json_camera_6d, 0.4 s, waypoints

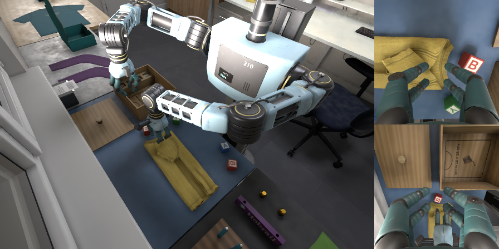R -241 -143 775, -4 63 78, 76 -48 43, 25, tips 18 -20 131, 19 21 131, -19 20 131, -19 -20 131. L -118 45 812, -4 63 78, -61 -63 48, 29, tips 18 22 131, 19 -22 131, -19 -22 131, -19 22 131. Base. Camera 716, 4 -63 -78
{"right": {"position": [-0.241, -0.143, 0.775], "rotation": [-0.644, -0.612, 0.459, 0.764, -0.481, 0.430], "gripper": 0.025, "thumb": [0.018, -0.020, 0.131], "index": [0.019, 0.021, 0.131], "middle": [-0.019, 0.020, 0.131], "ring": [-0.019, -0.020, 0.131]}, "left": {"position": [-0.118, 0.045, 0.812], "rotation": [-0.790, 0.455, -0.411, -0.612, -0.632, 0.475], "gripper": 0.029, "thumb": [0.018, 0.022, 0.131], "index": [0.019, -0.022, 0.131], "middle": [-0.019, -0.022, 0.131], "ring": [-0.019, 0.022, 0.131]}, "base": [0.000, 0.000, 0.000]}

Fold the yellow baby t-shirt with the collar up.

{"right": {"position": [-0.241, -0.143, 0.775], "rotation": [-0.644, -0.612, 0.459, 0.764, -0.481, 0.430], "gripper": 0.024, "thumb": [0.018, -0.021, 0.132], "index": [0.019, 0.021, 0.131], "middle": [-0.019, 0.021, 0.132], "ring": [-0.019, -0.020, 0.131]}, "left": {"position": [-0.119, 0.065, 0.838], "rotation": [-0.790, 0.457, -0.410, -0.614, -0.594, 0.520], "gripper": 0.029, "thumb": [0.018, 0.022, 0.131], "index": [0.019, -0.022, 0.131], "middle": [-0.019, -0.022, 0.131], "ring": [-0.019, 0.022, 0.131]}, "base": [0.000, 0.000, 0.000]}
